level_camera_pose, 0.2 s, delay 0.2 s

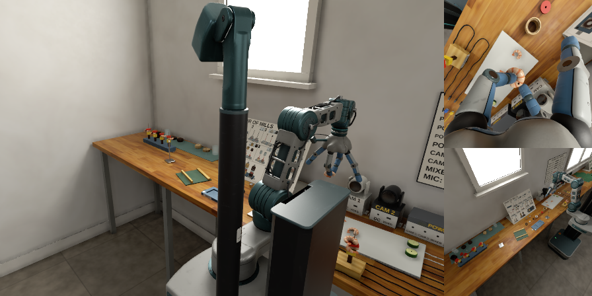R 463 457 1060, 1 100 4, 72 -3 70, 14, tips 0 -18 157, 108 0 150, 0 15 157, -107 0 150. Base. Camera 1558, 1 33 94, 100 -2 0
R616614515501600504572497570014t500500500i500500500m500500500r500500500 B500500500

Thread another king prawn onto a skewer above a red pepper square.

R616614515501600504572497570000t500502499i502500498m500496498r498500498 B512500500
